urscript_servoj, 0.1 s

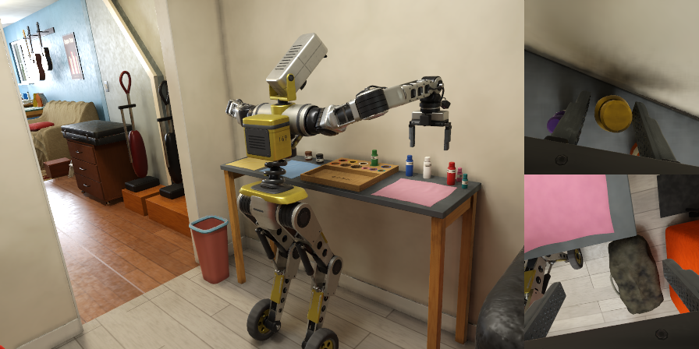R joints 59 124 -53 111 109 -93 -8, 207 -534 239, 0 0 -100, 0 -100 0, 110. L joints 97 66 -120 72 -88 41 -162, 555 506 54, 46 8 -88, 16 -99 0, 47. Torso joints 382. Base. Camera -1152 -1114 598, 65 70 -29, 71 -70 -9
servoj([1.0276, 2.1671, -0.9326, 1.9292, 1.9076, -1.6249, -0.1326]) # right
rq_move(0) # right
servoj([1.6904, 1.1447, -2.1005, 1.2533, -1.5416, 0.7174, -2.8234]) # left
rq_move(145) # left
set_torso([0.382])
set_base([0.000, 0.000, 0.0000])

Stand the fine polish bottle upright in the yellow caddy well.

servoj([1.6899, 1.1448, -2.1003, 1.2527, -1.5411, 0.7171, -2.8242]) # left
rq_move(155) # left
set_base([0.000, 0.000, 0.0001])
